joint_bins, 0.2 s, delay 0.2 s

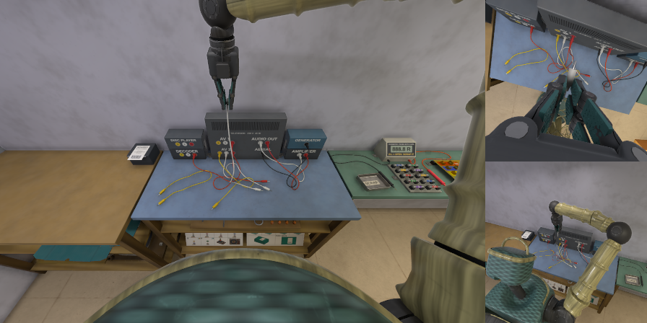R joints 135 22 68 103 -55 -79 70, 645 48 438, 10 0 -100, 0 -100 0, 11. Torso joints 583. Base. Head 0 46. Camera 131 -1 682, 70 0 -72, 0 -100 0

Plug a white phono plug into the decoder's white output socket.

120 114 124 130 121 142 141 0 128 128 128 128 128 128
